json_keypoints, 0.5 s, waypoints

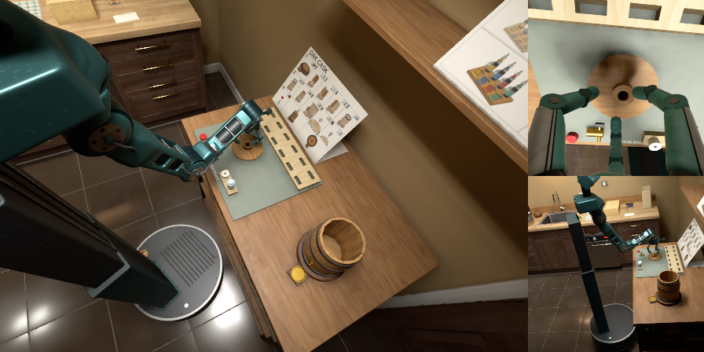R 539 28 70, 0 0 -100, -72 -69 0, 58, tips 0 -37 152, 32 18 152, -32 19 153. Base. Camera 34 -405 925, 43 26 -86, 68 -72 12
{"arm": {"points": [539.0, 27.6, 190.0, 567.0, 54.7, 70.1, 511.0, 1.1, 69.9], "thumb": [0.0, -37.5, 152.3], "index": [31.8, 18.3, 152.4], "middle": [-32.1, 18.5, 152.6]}, "base": [0.0, 0.0, 0.000]}

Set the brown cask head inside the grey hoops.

{"arm": {"points": [536.1, 15.7, 188.9, 566.0, 41.5, 69.1, 506.5, -8.8, 68.7], "thumb": [0.0, -36.9, 152.4], "index": [32.1, 18.5, 152.4], "middle": [-32.4, 18.7, 152.6]}, "base": [0.1, 0.0, 0.000]}
